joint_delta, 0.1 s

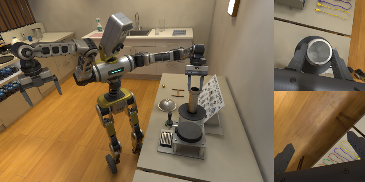R joints 142 -13 97 80 41 103 105, 345 -429 562, 0 0 -100, -10 100 0, 110. L joints 99 50 -71 78 -80 82 -15, 573 250 455, 41 -40 -82, -70 -71 0, 47. Torso joints 467. Base. Camera 1056 -349 941, -74 39 -55, 51 86 -8

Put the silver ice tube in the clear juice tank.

L458523495537490460500490 B500500500
